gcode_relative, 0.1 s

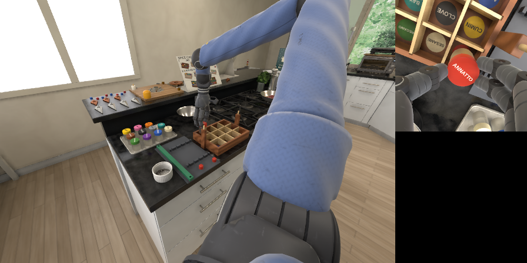R 486 -787 117, -1 1 -100, -3 100 1, 38, tips 0 -30 176, 15 31 178, -15 31 178. Base. Head -59 31. Camera 99 -86 544, 44 -73 -52, -86 -52 0

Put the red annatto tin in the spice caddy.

G91 G1 X-0.4 Y-0.1 Z-11.4 A0.0 B0.0 C0.0 S23.0
